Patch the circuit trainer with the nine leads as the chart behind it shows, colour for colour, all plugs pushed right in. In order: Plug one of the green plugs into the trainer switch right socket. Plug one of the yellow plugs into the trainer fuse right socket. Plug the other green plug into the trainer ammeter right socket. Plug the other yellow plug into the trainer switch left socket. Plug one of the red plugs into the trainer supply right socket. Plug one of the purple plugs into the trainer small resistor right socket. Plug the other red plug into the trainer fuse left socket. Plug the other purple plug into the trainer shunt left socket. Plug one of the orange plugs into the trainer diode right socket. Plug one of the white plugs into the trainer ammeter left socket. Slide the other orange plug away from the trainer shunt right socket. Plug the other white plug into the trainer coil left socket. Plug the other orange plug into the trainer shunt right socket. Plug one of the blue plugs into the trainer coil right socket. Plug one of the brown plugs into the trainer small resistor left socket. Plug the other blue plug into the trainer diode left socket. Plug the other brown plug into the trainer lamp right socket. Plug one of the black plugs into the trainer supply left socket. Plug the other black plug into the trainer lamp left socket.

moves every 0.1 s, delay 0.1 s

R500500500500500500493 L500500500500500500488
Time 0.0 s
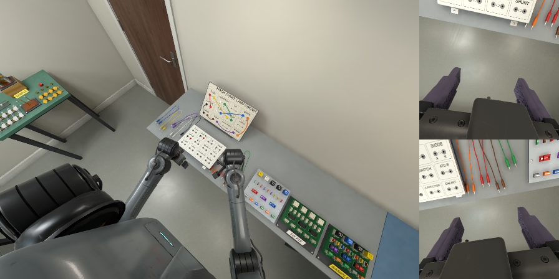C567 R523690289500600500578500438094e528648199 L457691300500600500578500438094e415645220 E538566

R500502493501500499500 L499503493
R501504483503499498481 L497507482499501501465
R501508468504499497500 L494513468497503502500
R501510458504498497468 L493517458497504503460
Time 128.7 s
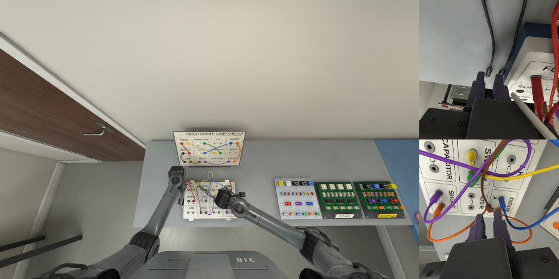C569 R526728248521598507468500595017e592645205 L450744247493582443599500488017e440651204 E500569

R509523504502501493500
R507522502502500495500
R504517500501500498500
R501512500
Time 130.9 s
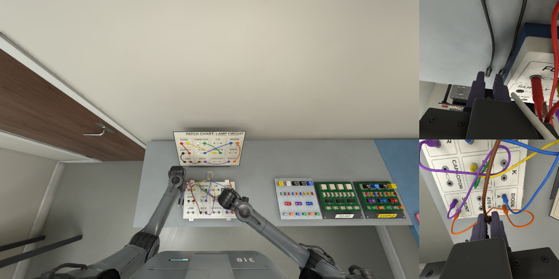C569 R522716245507600501493500600010e589645191 L450744247493582443599500488017e440651204 E500569

R476471486500513512500
R474475486501513512500
R472480485502512513500
R470484483502512513500
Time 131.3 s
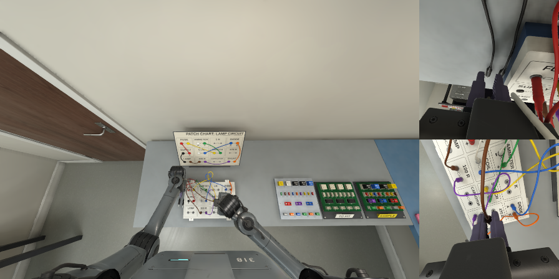C569 R511703239488599502513500599010e585643177 L450744247493582443599500488017e440651204 E500569

R469489483502513512500e504496492
R469493484503513512500e506497496
R468498483504512513500e508497500
R469503484505512512500e506498500
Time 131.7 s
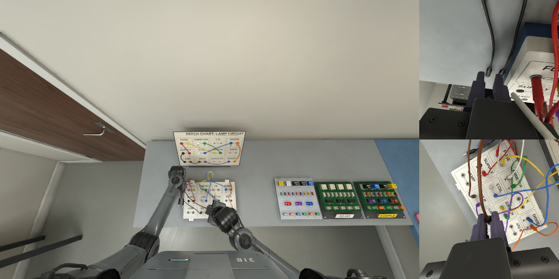C569 R498699231470595510532500595010e586641173 L450744247493582443599500488017e440651204 E500569

R470509485505513512500e496498492
R470514485505513512500
R472521487506512511500
R474527489507512511500
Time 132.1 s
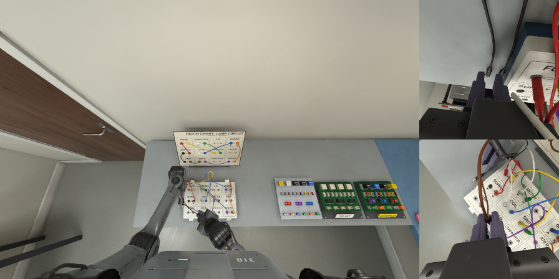C569 R484704225457587524550500587010e585640171 L450744247493582443599500488017e440651203 E500569

R478534492507513511500
R482540495507512510500
R487544498507511509500
R492543501506509507500
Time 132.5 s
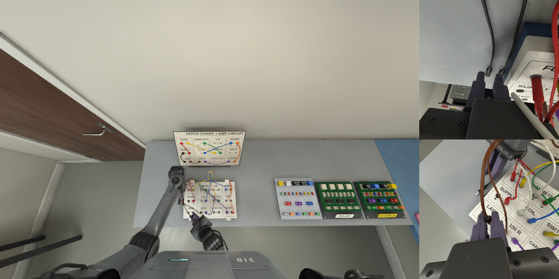C569 R475720222451576542565500576010e577640167 L450744247493582443599500488017e440651203 E500569

R496534501503505504500
R499523501501502502500
R500512500
hold
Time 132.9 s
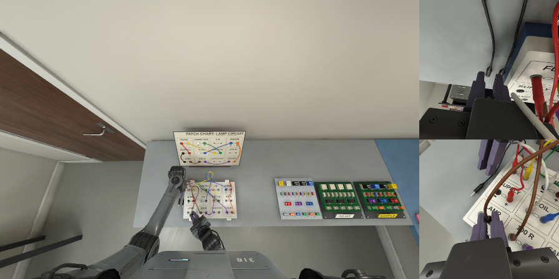C569 R473733222450571549570501571010e569642169 L450744247493582443599500488017e440651203 E500569

hold
hold
hold
hold
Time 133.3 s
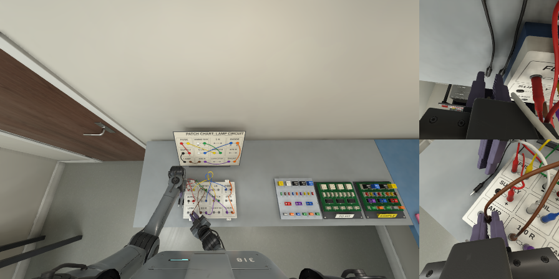C569 R473733222450572549570501571010e569643169 L450744247493582443599500488017e440651203 E500569

hold
hold
hold
hold
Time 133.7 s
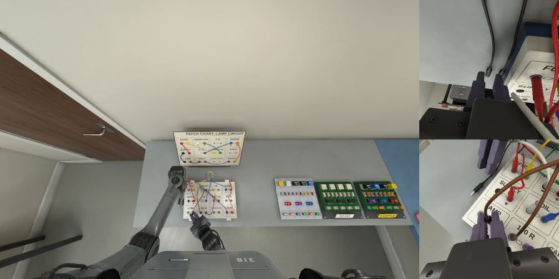C569 R473733222450572549570501571010e569643169 L450744247493582443599500488017e440651203 E500569

hold
hold
hold
hold
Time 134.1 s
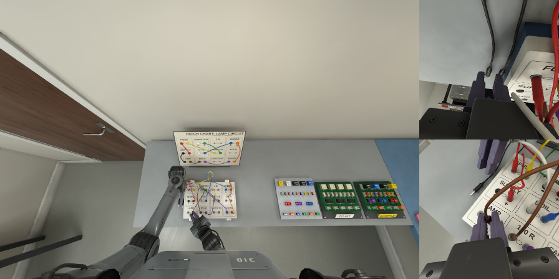C569 R473733222450572549570501571010e569643169 L450744247493582443599500488017e440651203 E500569

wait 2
R500501500 L500501499499500500500
R500503501 L499502495497500500500
R500505502 L499503491494500501500
R500505501 L499504486490500502500
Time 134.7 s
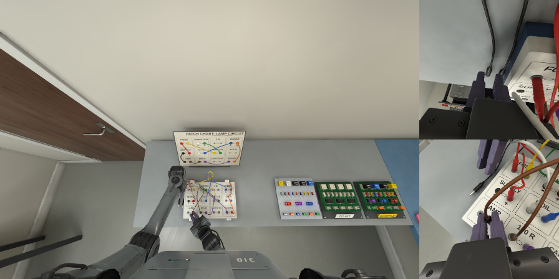C569 R473734223450572549570501571010e569643169 L450744246493581442599500488017e440651204 E500569

R501506499 L499505482488501502500
R502509498 L499508480488501501500e503499512
R503514497 L500511482489500501500e503499514
R503520497 L500513488e501500516
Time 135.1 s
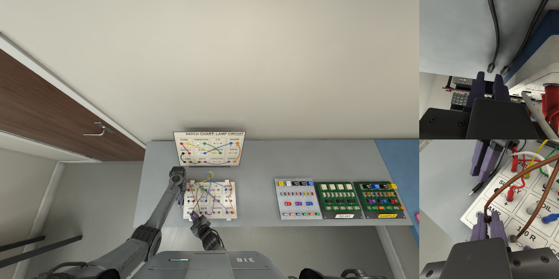C569 R473735223449570550570501571010e568643170 L449747240492570429599500489017e441651210 E500569

R504524496 L499513495498501501500e502499514
R504515497 L499508498e502499508
R504511497
R503507498
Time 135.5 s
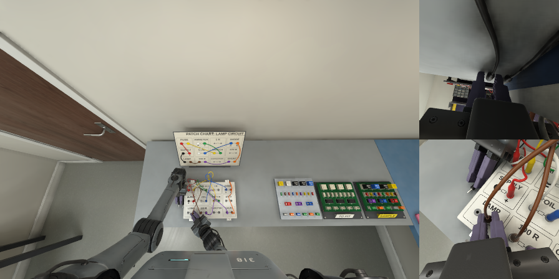C569 R473739223449570550570501571010e566644171 L449751236491565425599500488017e442651215 E500569

R502504499
R501503499499500498510 L500501500500500500483
R501503499499500498507
hold
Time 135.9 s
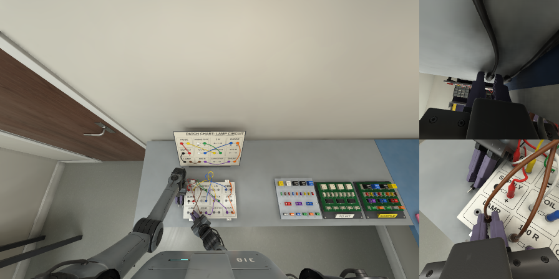C569 R473739223449571549570501571010e566644171 L449751236491565425599500488018e442651216 E500569

hold
R500500500500500500500
hold
hold
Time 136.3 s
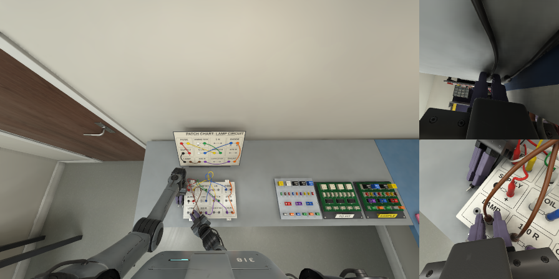C569 R474740223450572549570500571017e566644171 L449751236491565425599500488010e442651216 E500569

hold
R506491493 L498492501505501500500
R513480488 L495483504510501499500
R521471483 L487481509513501498500
R528464487 L476482518515502498500
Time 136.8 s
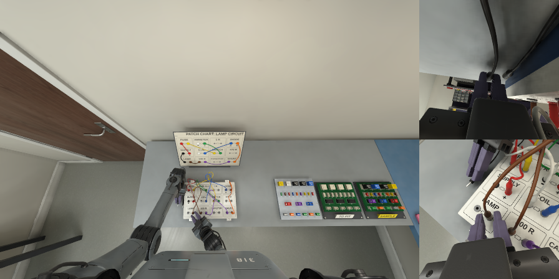C569 R476735220450572549570500571017e570642168 L448748237491571430599500488010e440651207 E500569

R535462491500500499500 L463481520514503498500
R540464492 L454482514511503499500
R544468494 L448484508507502499500
R543473497500501500500e545476501 L450486504504502499500
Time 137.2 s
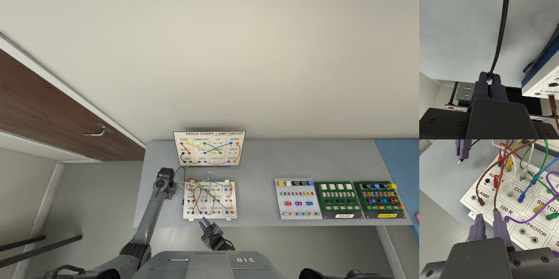C569 R491719215451573548570500571017e589633161 L433739245491584446599500484010e433650195 E500569

R527484500e529485503 L469492502
R509495501500500500500 L490498501500501501500
R501499501 L499500500
R516494500 L484496499
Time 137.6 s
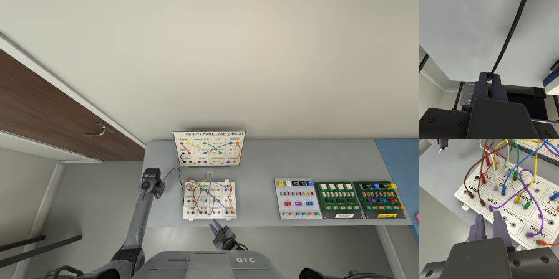C569 R503712214451573548570501571017e602626162 L419736246490586449598500482010e428650192 E500569

R538487499500500499500 L462492497500501500500
R551484500499500499500 L449490494499502500500e482497497
R553485502 L446490492497503500500
R553487503 L446490490496503501500
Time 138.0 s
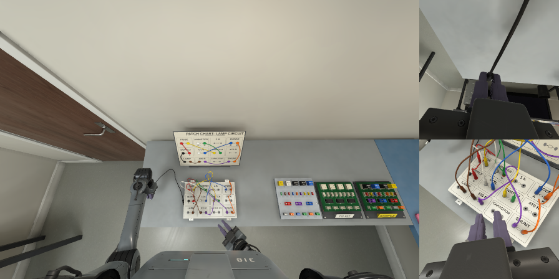C569 R517707214452574547570500571017e614618164 L405733244490585449598500480010e424649191 E500569

R554490503500500499500 L446490488495503502500
R554493504 L447491486495503502500
R554495504499500499500 L447491485495502501500
R555497505 L448492483497502501500
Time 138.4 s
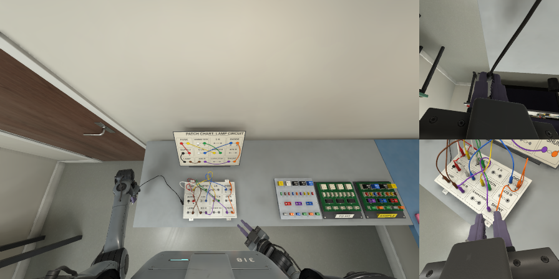C569 R541702215452574547570500571017e631602174 L381728239486581444597500476010e415647192 E500569

R555500505500501499500 L448492483500503501500
R553503504 L449492480502504500500
R551506505499500499500 L451491478504504499500
R542507504 L472488491505503499500
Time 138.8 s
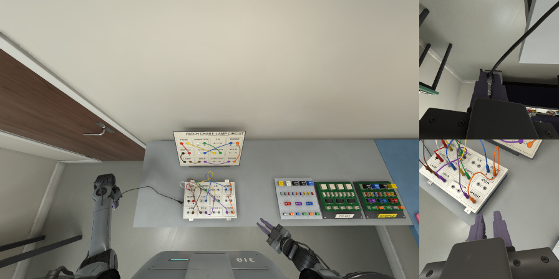C569 R565702217453575547571500571017e641588187 L358725232483580443596500472010e408644191 E500569

R529508502499500499500 L499484511505502499500
R516506501 L523483524506502498500
R506502501 L538485529509501497500
L547488528512499496500
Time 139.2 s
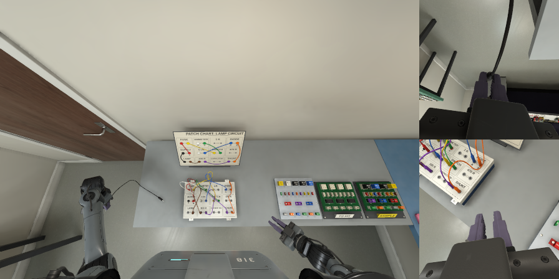C569 R578705218454576545570500571017e643584192 L355718234483585451595500468010e410645188 E500569

L550490526513499495500
L551491521512500496500
L553492517510500497500
L554494513508499497500
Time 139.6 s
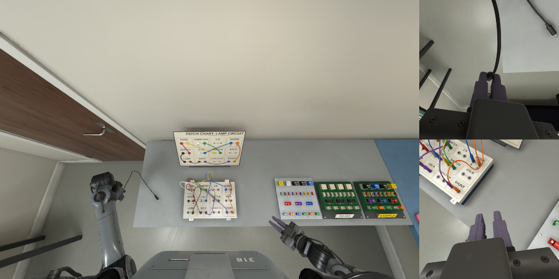C569 R579705218454577545570500571017e643583192 L376713245489594468595501468010e426648185 E500569

L554495509506499497500
L555497505504499498500
L555499502504499499500
L555501500506500498500
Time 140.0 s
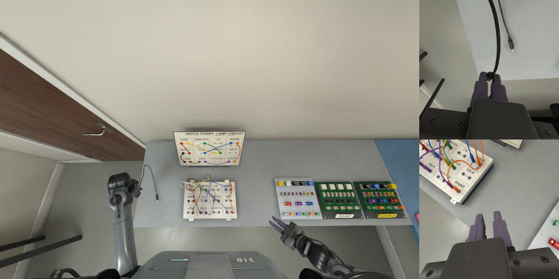C569 R579705218454577545570500571017e643583192 L401711249492597477595500470010e435646178 E500569

L555503498508500497500
L556505497511499496500
L555506496514499495500
L553509494517499494500
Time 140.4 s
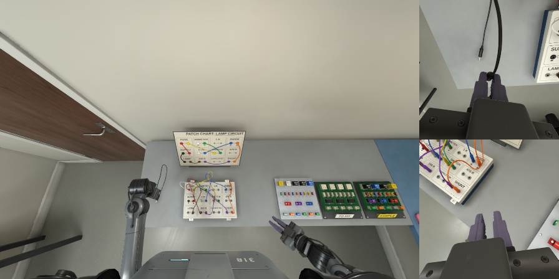C569 R579705218454577545570500571017e643583192 L425712249496599488596501470010e438641166 E500569

L550511493518499494500e494478467
L546512491519500494500e491478470
L541514491519500495500e496479474
L534515490519499495500e502480478
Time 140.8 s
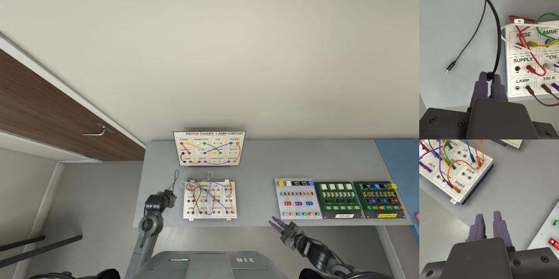C569 R579705218454577545570500571017e643583192 L448716246504599514596500472010e435632153 E500569

L528515491519499495500
L521516490519499495500
L517517491518499495500
L513518491518500495500
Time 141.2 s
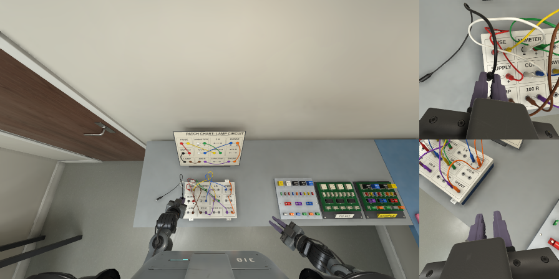C569 R579705218454577545570500571017e643583192 L462724241512589545596500474010e436624144 E500569

L509518492518500495500
L505518493513500496500
L502519497507500498500
L501514500
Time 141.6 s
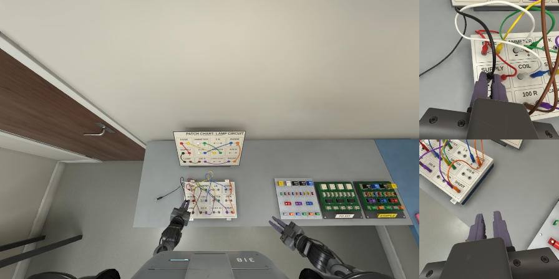C569 R579705218454577545570500571017e643583192 L465731238517577562597500474010e435624144 E500569

L500506500
hold
hold
L499503500
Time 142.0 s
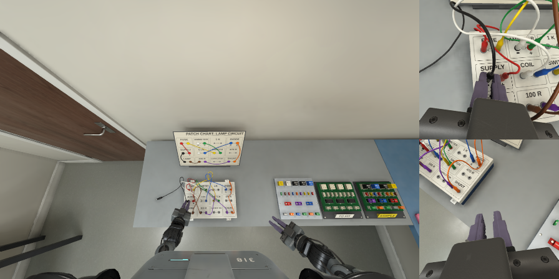C569 R579705218454577545570500571017e643583192 L465734238517575564597500474010e435626146 E500569

L499505500
L500505501
L500506500
L500509499
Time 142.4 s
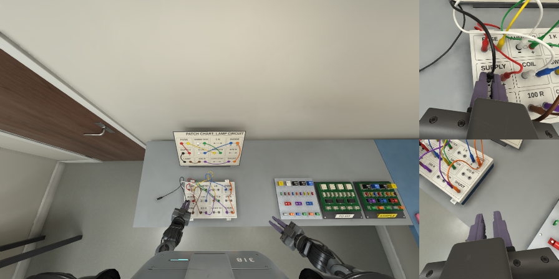C569 R579705218454577545570500571017e643583192 L465736238517575564597500474010e435627147 E500569

L499512498
L499514497
L498514495
L498512495
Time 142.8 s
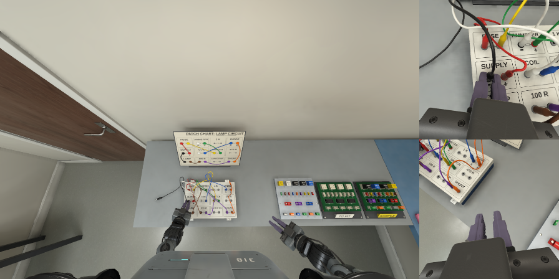C569 R579705218454577545570500571017e643584192 L465740238518574565597500474010e435629148 E500569

L498510495
L499507497
L499504498497500501510
L499504499497500501507
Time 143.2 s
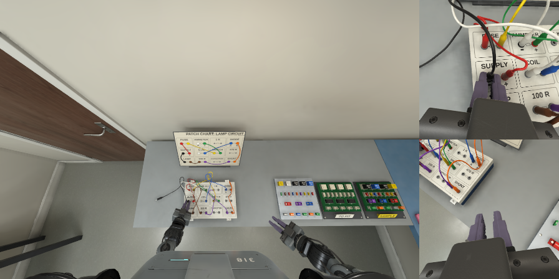C569 R579705218454577545570500571017e643584192 L465740238518573565597500474010e435629149 E500569

hold
hold
L499503498
L500500501
